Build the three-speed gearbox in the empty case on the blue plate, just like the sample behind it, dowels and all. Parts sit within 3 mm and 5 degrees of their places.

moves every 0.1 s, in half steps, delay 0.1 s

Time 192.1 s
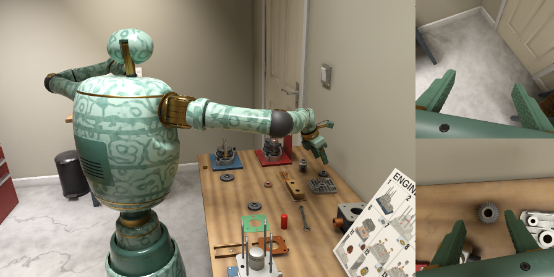C522 R616652561541591510525499403054e556583497 L406593693542571557580500440079e320566630

hold
R497500501500500500500
hold
R502502501500500500484
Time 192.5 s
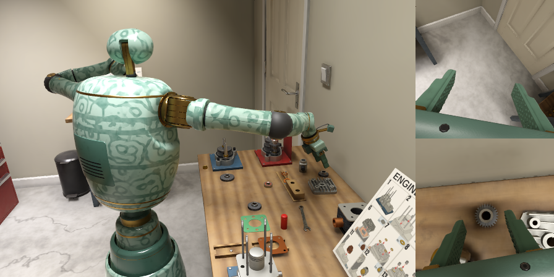C522 R617655561542590509523499403054e556585498 L406593693542571557580500440079e320566630

R511514504e502500513
R520528504
R515532505
R506534502
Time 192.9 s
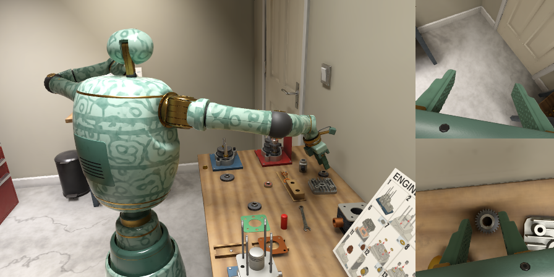C522 R619659562542590509523499403038e556585501 L406593693542571557580500440079e320566630

R500528500503500499500
R501524498
R500512500
hold
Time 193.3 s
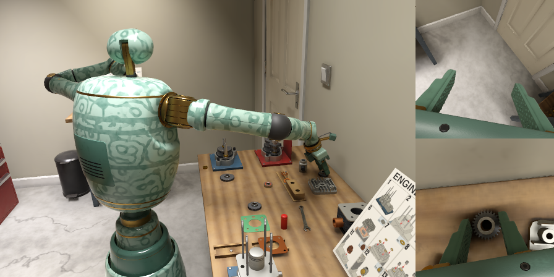C522 R620665562542590510523500403038e556588503 L406593693542571557580500440079e320566630

R498500499
R499500497500500500462
hold
hold
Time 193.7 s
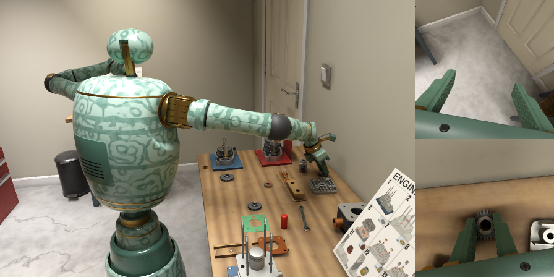C522 R620665562542590510523500403023e556588503 L406593693542571557580500440079e320566630

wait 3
R500472500
R499442502
R493414502500502500500
R484402503
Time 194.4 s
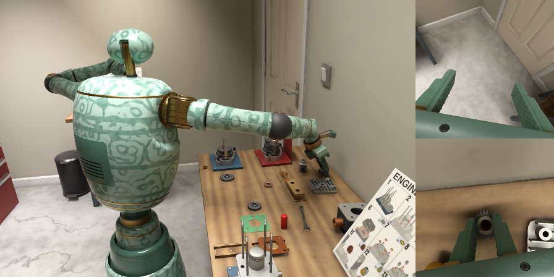C522 R620659562542590510523500403023e556586501 L406593693542571557580500440079e320566630

R465410510500502500500
R443422520500502500500
R422444528500504500500
R408460534
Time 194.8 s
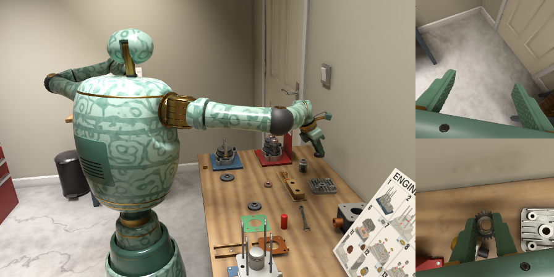C522 R612641565543590510521500402023e556580496 L406593693542571557580500440079e320566630

R401472536499504502500e502488507
R398480537e504486514
R396488537500502500500
R394492536500504500500
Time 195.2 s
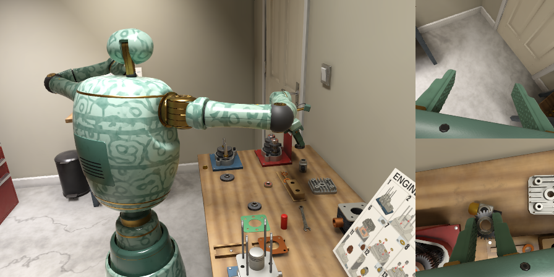C522 R592634572543590508519500402023e556578496 L406593693542571557580500440079e320566630

R396492537
R394494538497504501500
R394496538
R396496539500504500500
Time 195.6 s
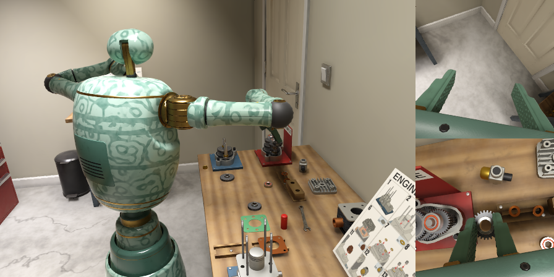C522 R570633579543590507516500401023e558577504 L406593693542571557580500440079e320566630

R394498536
R394498536500502500500
R396498537499504502500
R396500537
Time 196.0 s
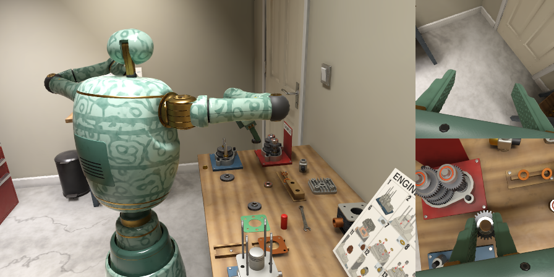C522 R548632587544590506514500401023e558576520 L406593693542571557580500440079e320566630

R396500537
R399498535502502501500
R413498529502504501500
R437500522
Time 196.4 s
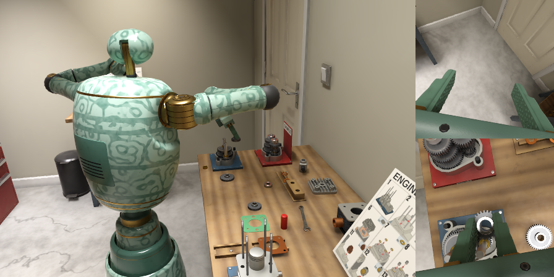C522 R527632594543590505512500401023e553571541 L406593693542571557580500440079e320566630

R467500511
hold
hold
hold
